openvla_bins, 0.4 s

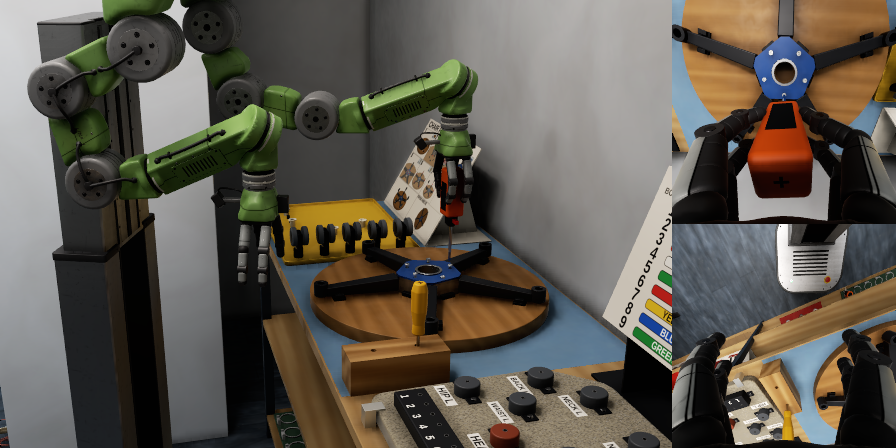R -137 75 1556, 1 95 32, 15 -31 94, 126, tips 18 -74 147, 18 74 147, -18 74 147, -18 -74 147. L 260 -66 1870, 1 95 31, -22 -30 93, 34, tips 20 23 145, 18 -27 146, -18 -25 146, -18 26 146. Base. Camera 782, -1 -95 -32

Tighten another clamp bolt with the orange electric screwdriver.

128 128 128 128 128 128 255 128 128 128 128 128 128 128 128 128 128 128 128 129 129 128 128 130 130 38 128 128 128 128 128 128 128 128 128 128 128 128 128 128 128
